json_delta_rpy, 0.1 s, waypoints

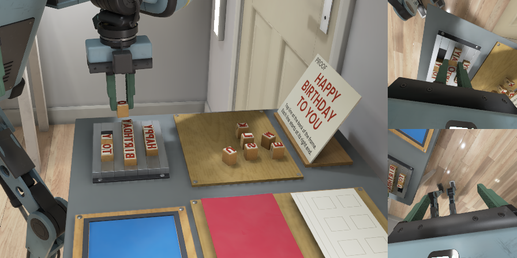R 387 -193 194, 0 0 -100, 0 -100 0, 110. L 390 108 76, 0 0 -100, 60 80 0, 20. Base. Camera 963 -469 493, -50 71 -51, 81 59 4

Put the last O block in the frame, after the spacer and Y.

{"right": {"position": {"x": -0.1, "y": 0.3, "z": 0.0}}, "left": {"position": {"x": -15.2, "y": -26.4, "z": -29.2}, "rotation": {"roll": -0.3, "pitch": 0.0, "yaw": -5.9}, "grip": 0.00}, "base": {"forward": -0.1, "left": -0.1, "turn_left": 0.0}}
